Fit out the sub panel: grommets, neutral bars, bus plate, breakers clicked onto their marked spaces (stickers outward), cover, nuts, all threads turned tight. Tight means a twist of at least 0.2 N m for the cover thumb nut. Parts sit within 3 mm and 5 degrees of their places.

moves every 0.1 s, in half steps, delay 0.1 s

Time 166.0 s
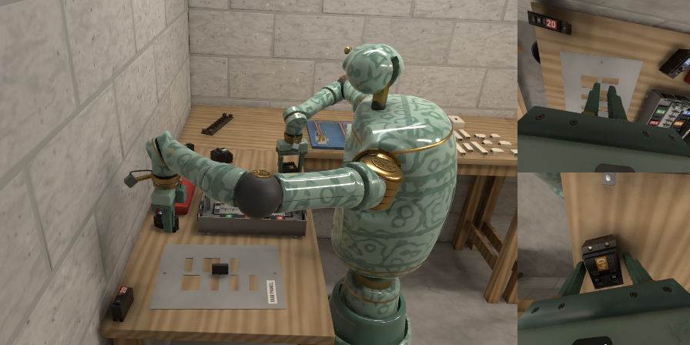C528 R539695618500600501404500472068e592623665 L451665479500600500507500600015e505608432

hold
R500498500500500500460
R500498500500500500460
R502498499500500500460
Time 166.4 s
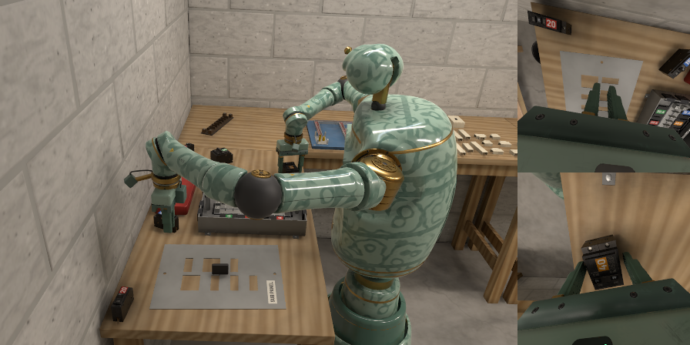C528 R539695618500600500404500472054e592623665 L451665479500600500507500600015e505608432

R502498499500500500490
R500494500500500500490
R500474500500500500490
R497450500500498500500
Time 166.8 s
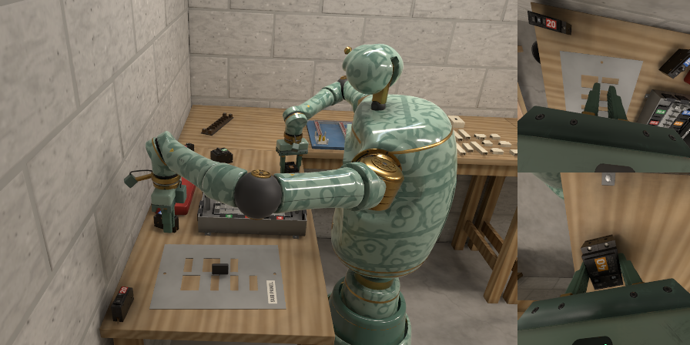C528 R539694618500600500404500472050e592623665 L451665479500600500507500600015e505608432

R493430498500494500500
R491418495500490500500
R487418487500478500500
R484424477500466500500
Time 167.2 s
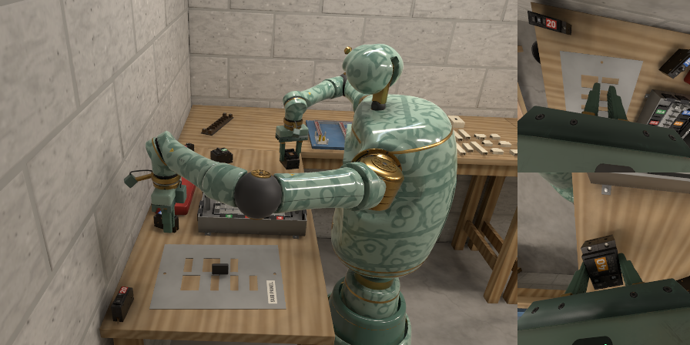C528 R537678618499600501406500466050e592619665 L451665479500600500507500600015e505608432

R477440464500452500500
R474456457500438500500e442474487
R470476452500428500500e435476482
R466490450500426500500e437476481
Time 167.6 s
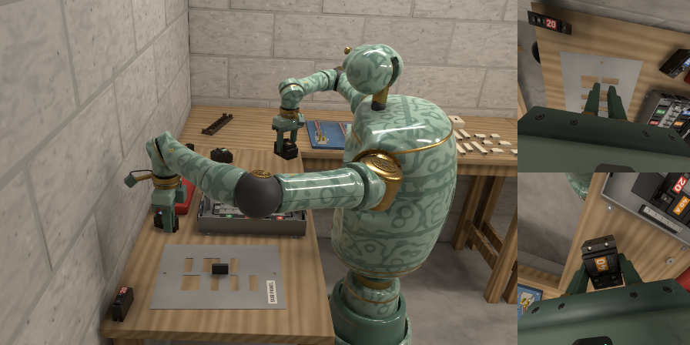C528 R532667610500600501427500431050e583614664 L451665479500600500507500600015e505608432

R464496450498424501500
R465498449498422501500
R464498450501422502500
R462496451501424502500
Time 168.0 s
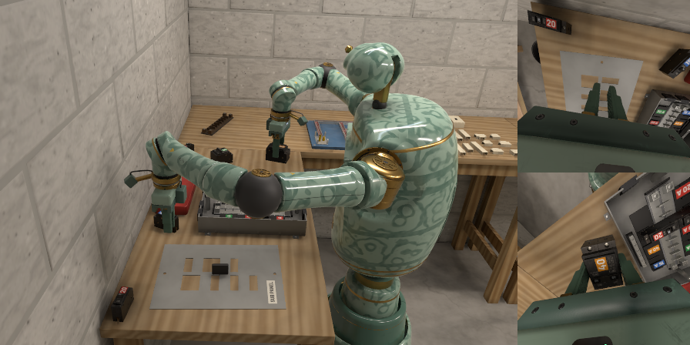C528 R524667599500600500477500403050e568610659 L451665479500600500507500600015e505607432

R464496450498424501500
R465496449498422501500
R465496451500422500500
R465496451500424500500
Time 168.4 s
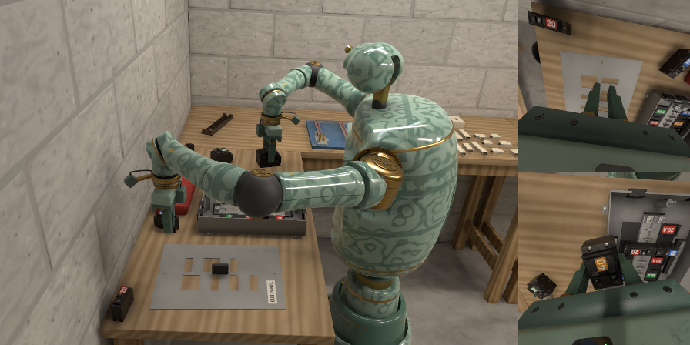C528 R516666588500600500535500406050e555607651 L451665479500600500507500600015e505607432

R464498450500424500500
R465498451500422500500
R465496451498422501500
R465496451498424501500
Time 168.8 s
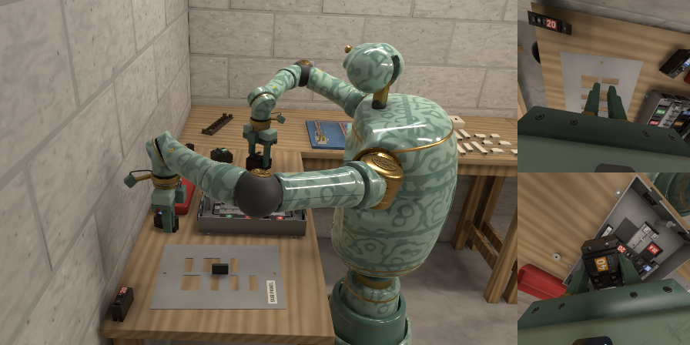C528 R507666578501600500582499442050e544604641 L451665479500600500507500600015e505607432

R466506453500426503500
R469520456501430502500
R476552468500448500500
R485578481500468500500
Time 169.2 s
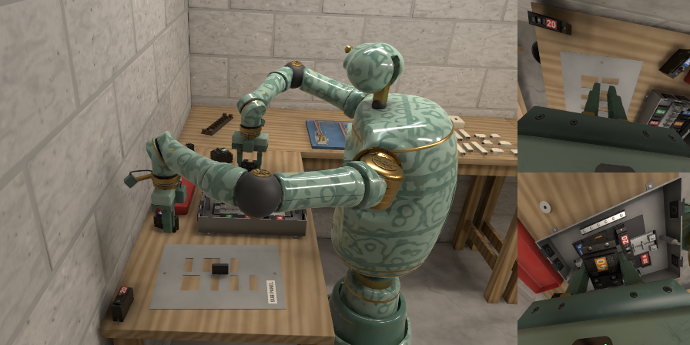C528 R500670568501600501600499492050e536603631 L451665479500600500507500600015e505607432

R494578492498484501500
R499558498
R503534500
R503516500
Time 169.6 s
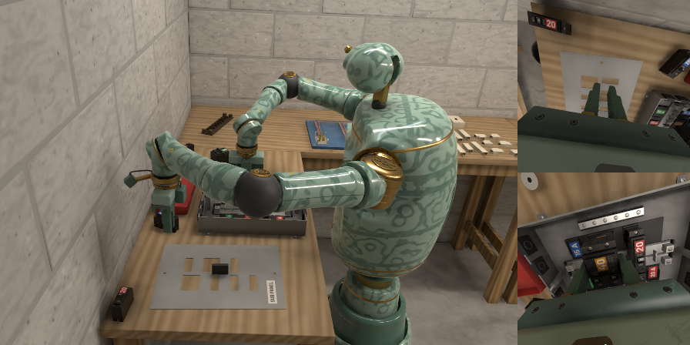C528 R498685566501600500600499503050e532611627 L451665479500600500507500600015e505607432

hold
R503500500
hold
hold
hold
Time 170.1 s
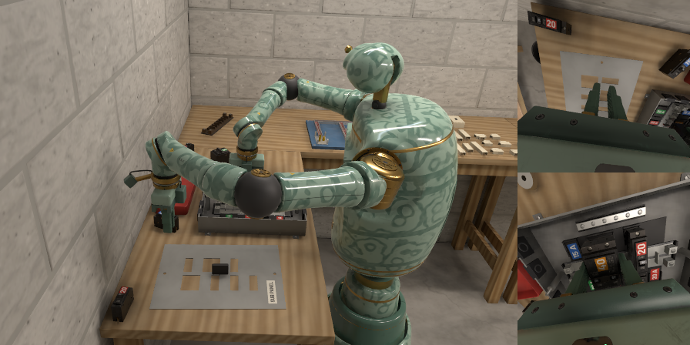C528 R499686566501600500600499502050e532613628 L451665479500600500507500600015e505607432

R500500500
R501506502502502499500
R503508500502504499500
R502508499
R500510500
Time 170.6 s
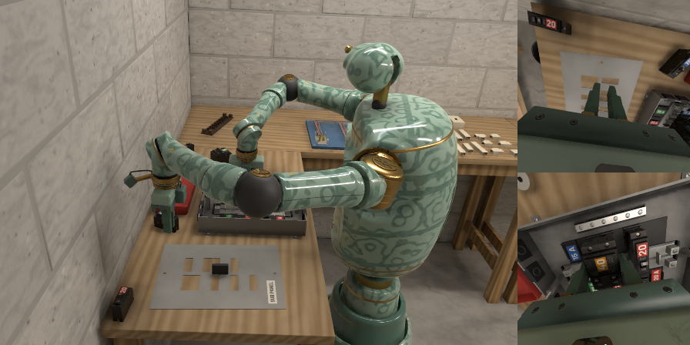C528 R499688566501600500600499500050e532614627 L451665479500600500507500600015e505607432

R500510500
R502508499
R503508500
R503508500
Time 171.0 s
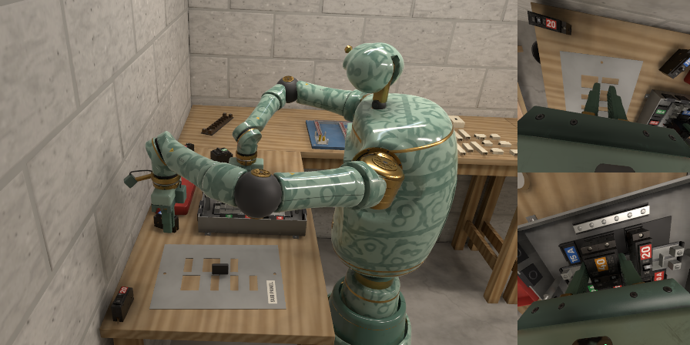C528 R498691566501600500600499500050e532615627 L451665479500600500507500600015e505607432

R501508502
R501510502
R501514502
R500514503
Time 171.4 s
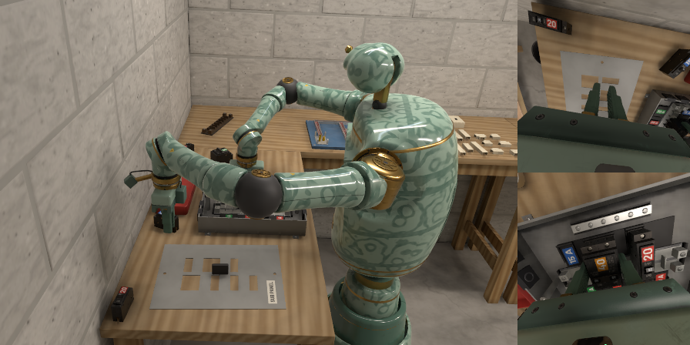C528 R499692566501600500600499501050e532616627 L451665479500600500507500600015e505607432

R500516503500500500500
R501520504
R501526504
R500500503
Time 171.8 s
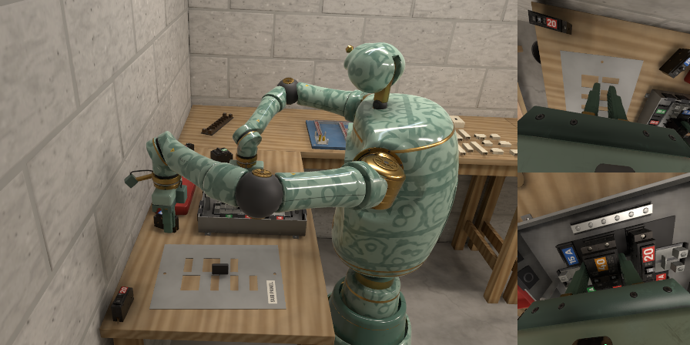C528 R499693566501600500600499501050e532617627 L451665479500600500507500600015e505607432

hold
hold
hold
hold
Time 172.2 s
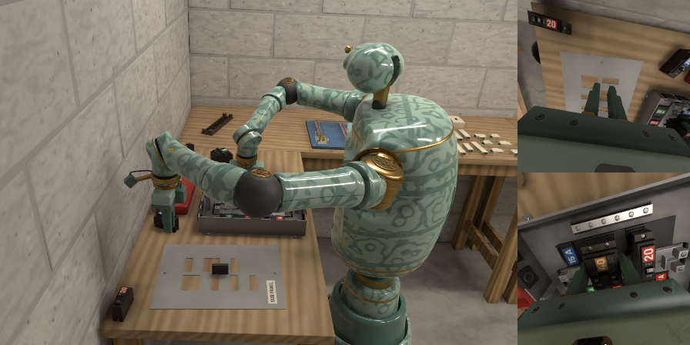C528 R499693566501600500600499501050e532617627 L451665479500600500507500600015e505607432

hold
R501498504
R501496504
hold
hold
hold
R501498502
hold
hold
hold
R501498502
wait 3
R501498502500500500512
hold
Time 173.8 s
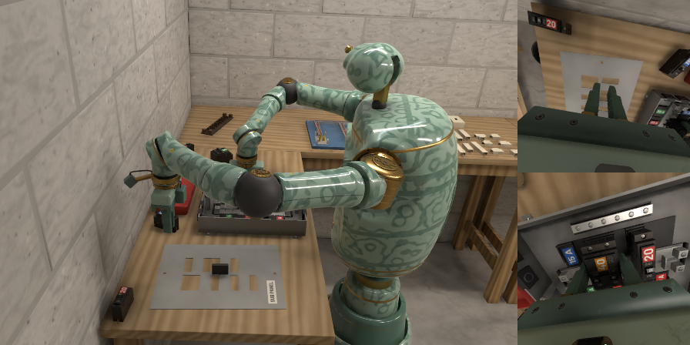C528 R499693566501600500600499501050e532617627 L451665479500600500507500600015e505607432

R501496502
R501496502
hold
hold
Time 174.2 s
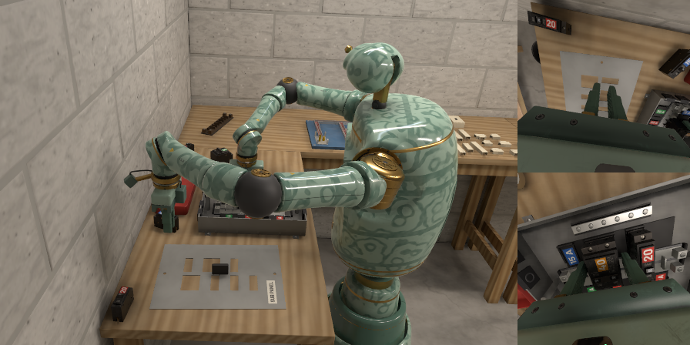C528 R499692566501600500600499501062e532616627 L451665479500600500507500600015e505607432

R500492500
R502470499
R503446500
R501422504500502500500
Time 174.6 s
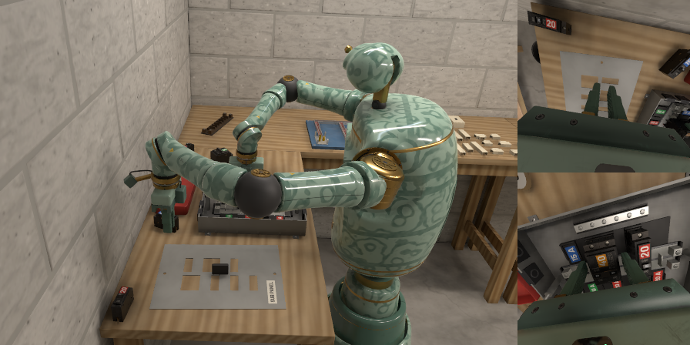C528 R499688566501600500600499501062e532615627 L451665479500600500507500600015e505607432

R497412515500506500500
R488428540500514500500
R479456567500524500500
R468478593500534500500
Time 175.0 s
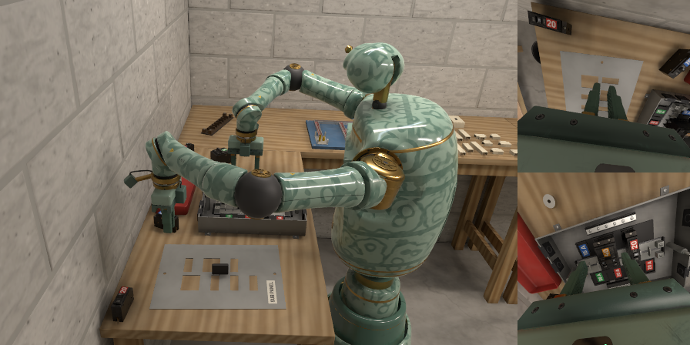C528 R497672572501600500600499493062e536605631 L451665479500600500507500600015e505607432

R463492612500540500500
R462498618500542500500
R461498619500542500500
R461498619503542500500
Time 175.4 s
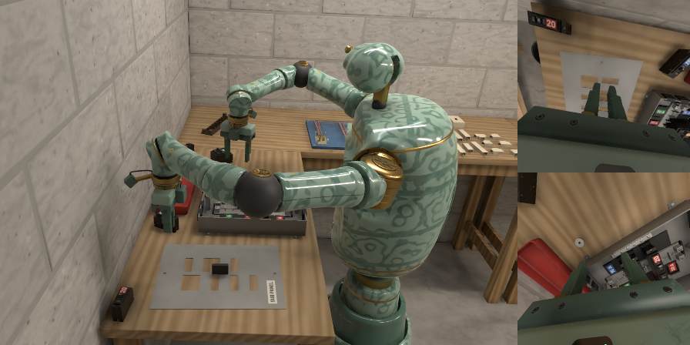C528 R489670596501600499593499464062e544605641 L451665479500600500507500600015e505607432

R461498619503542500500
R461496619501544502500
R462498618501542502500
R463498615503540500500
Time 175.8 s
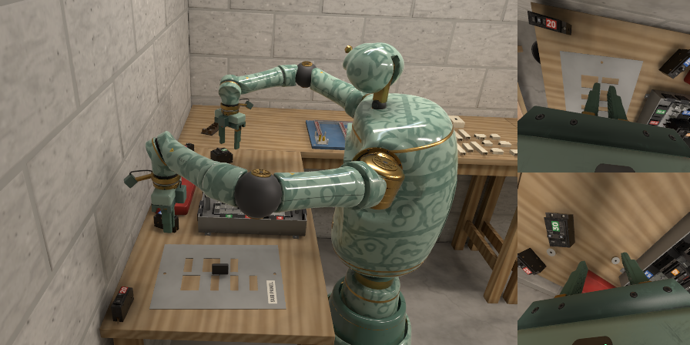C528 R480670622500600499577499436062e548606645 L451665479500600500507500600015e505607432

R465500605503538500500
R472510585501530502500
R481520560501522502500
R489534531503512500500
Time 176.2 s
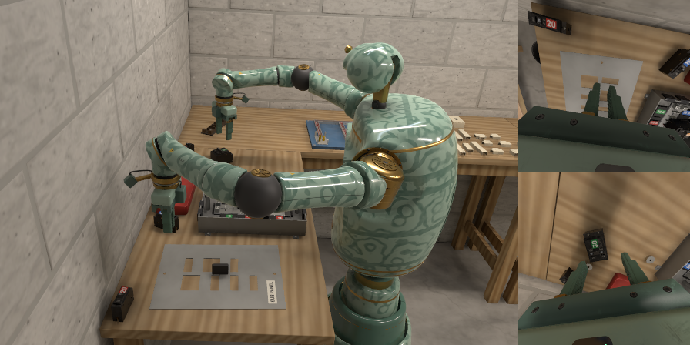C528 R473671643500600499558499418062e546609644 L451665479500600500507500600015e505607432

R495542509503504500500
R498532501
R500514500
R500504500
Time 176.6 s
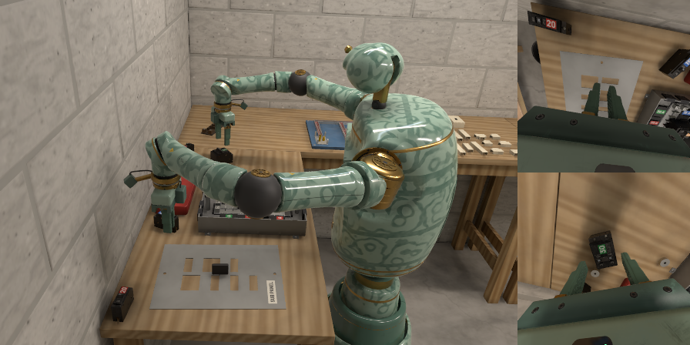C528 R472678646500600500555500416062e544613642 L451665479500600500507500600015e505607432

hold
R500500497
hold
hold
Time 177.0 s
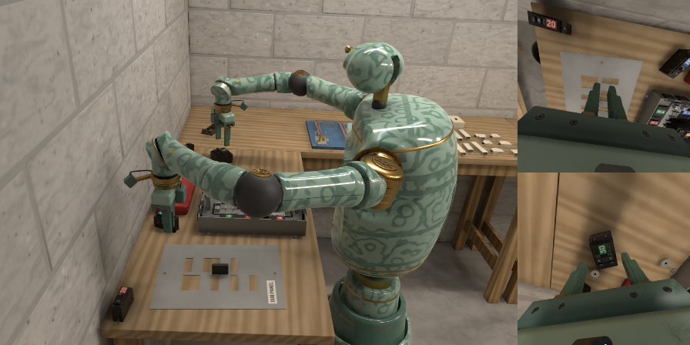C528 R472679646500600500555500416062e544614642 L451665479500600500507500600015e505607432

R500502500500500500507
R499520498
R498538497500498500500
R498552497
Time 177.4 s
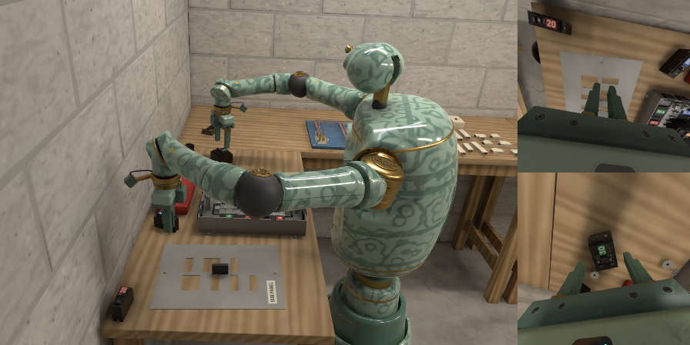C528 R472682646500600500555500416069e543615642 L451665479500600500507500600015e505607432

R499556498
R500548500
R503538500
R503520500
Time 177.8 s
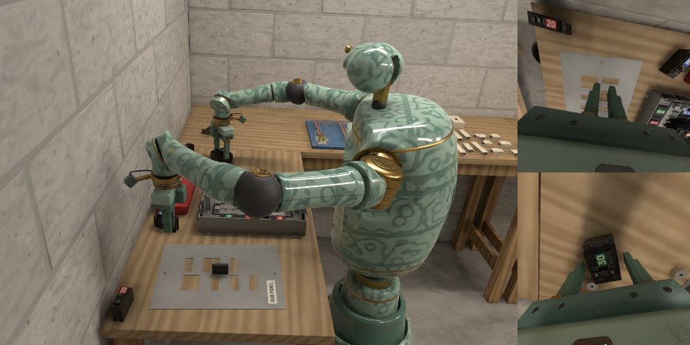C528 R471693645501600500555500417069e542621640 L451665479500600500507500600015e505607432

hold
hold
R502500499500500500460
R500500500500500500460
R500498500500500500460
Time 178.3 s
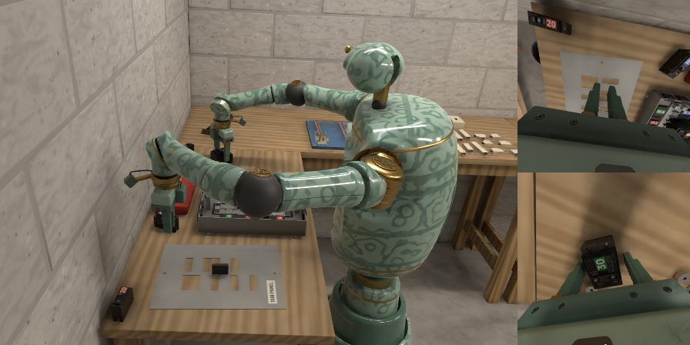C528 R472695646500600500555500417057e542622640 L451665479500600500507500600015e505607432

R502498499500500500490
R502494499500500500490
R502474499500500500490
R502448499
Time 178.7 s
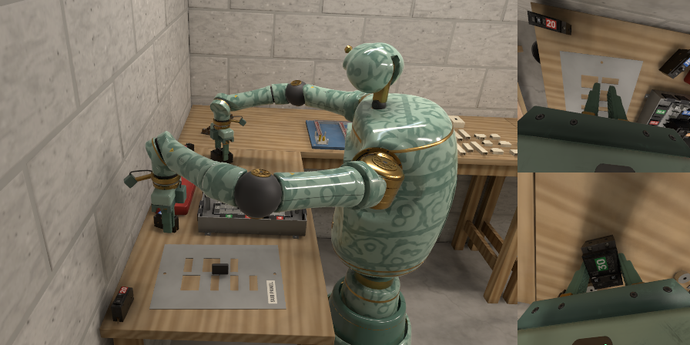C528 R472694645500600500555500417050e542622640 L451665479500600500507500600015e505607432

R503418490500504500500
R506398478500512500500
R509394455498526501500
R511406433497540500500
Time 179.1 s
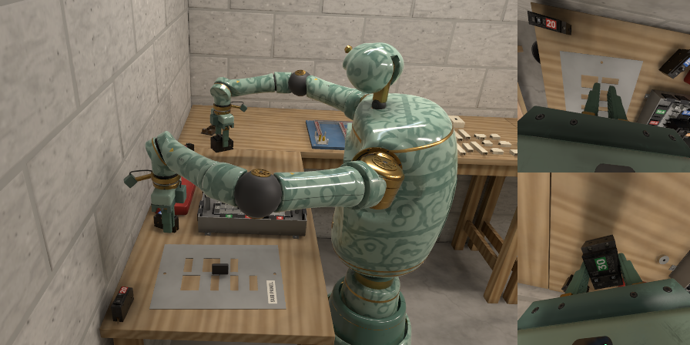C528 R472676642500600500550500413050e544613642 L451665479500600500507500600015e505607432

R515434408499556498500
R519462387499568498500
R520482378500572500500
R520494376500574500500
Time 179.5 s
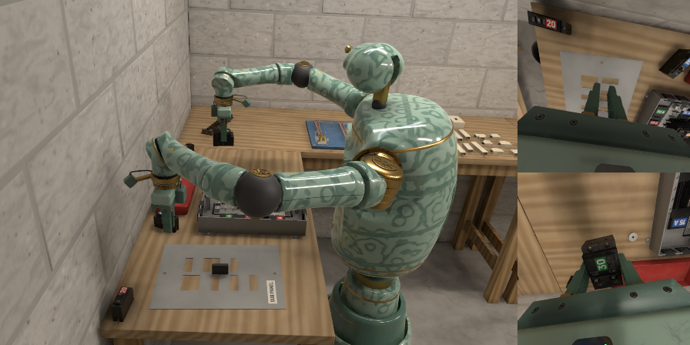C528 R475664622500600500508500400050e545605642 L451665479500600500507500600015e505607432

R520498376497576500500
R520498376497574500500
R520496376500574500500
R522496374500576500500
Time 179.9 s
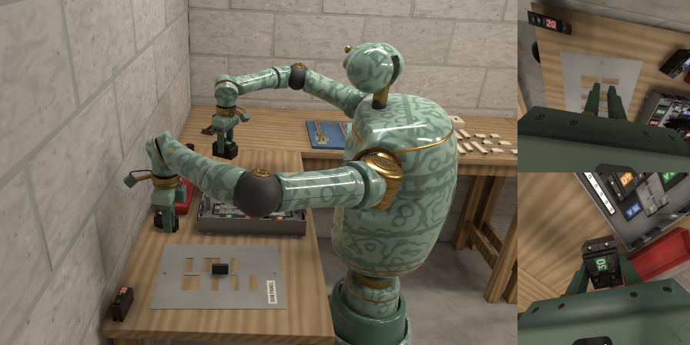C528 R479664595500600501453501412050e540606637 L451665479500600500507500600015e505607432

R521498377499576498500
R520498378497574500500
R520498378500574500500
R521500383500574500500
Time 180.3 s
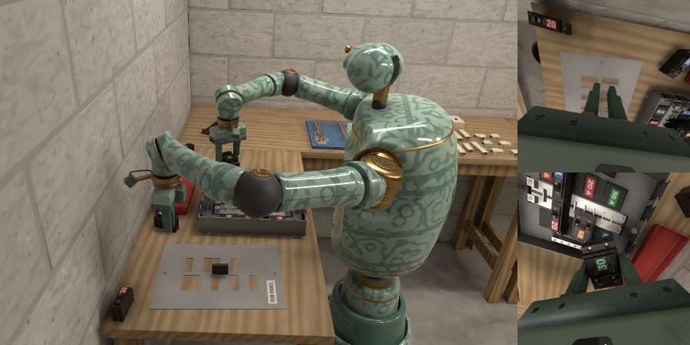C528 R483664568500600501413501451050e531608624 L451665479500600500507500600015e505607432

R519520397499564498500
R515542418497550500500
R510570447498534501500
R506588472500520500500
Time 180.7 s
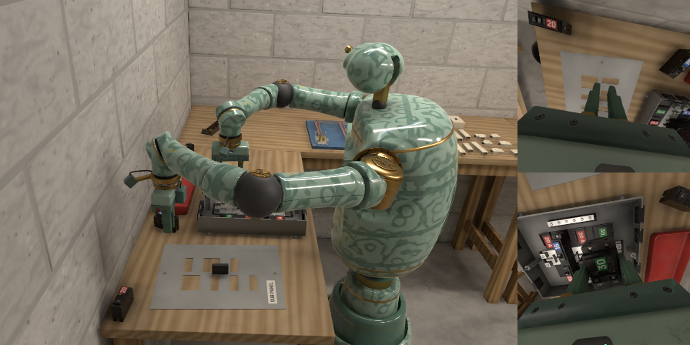C528 R486670547501600501400501492050e524614609 L451665479500600500507500600015e505607432

R504580489500510500500
R500558497
R501534502
R501514502
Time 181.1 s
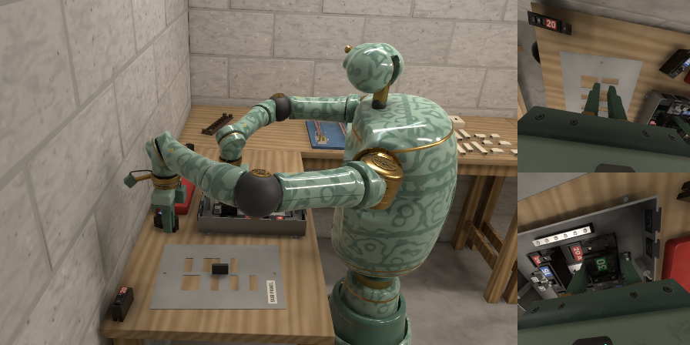C528 R486686544501600501400501499050e523625606 L451665479500600500507500600015e505607432

R501504502
hold
hold
hold
R500498503
